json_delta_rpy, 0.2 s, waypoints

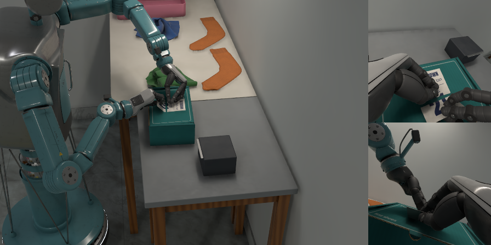R 491 -70 117, 65 53 -55, 69 -10 72, 0, tips 16 31 123, 21 42 123, 4 44 124. L 536 -63 106, -34 -69 -64, -93 15 33, 0, tips 14 -38 124, 22 -48 125, 5 -46 123. Base. Camera 387 -1530 1119, 10 79 -60, 99 -13 0

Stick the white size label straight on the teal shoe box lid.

{"right": {"position": {"x": 0.0, "y": -0.7, "z": 0.8}, "thumb": {"thumb_x": 1.1, "thumb_y": 11.2, "thumb_z": -2.9}, "index": {"index_x": -1.2, "index_y": -7.3, "index_z": -3.6}, "middle": {"middle_x": 0.0, "middle_y": -0.9, "middle_z": -0.1}}, "left": {"position": {"x": -1.0, "y": 8.3, "z": -7.0}, "rotation": {"roll": 1.0, "pitch": 0.4, "yaw": 0.7}, "thumb": {"thumb_x": -0.2, "thumb_y": -3.3, "thumb_z": -0.9}, "index": {"index_x": 0.0, "index_y": -2.5, "index_z": 0.2}, "middle": {"middle_x": -0.9, "middle_y": -3.4, "middle_z": 2.6}}, "base": {"forward": 0.2, "left": -0.5, "turn_left": 0.0}}
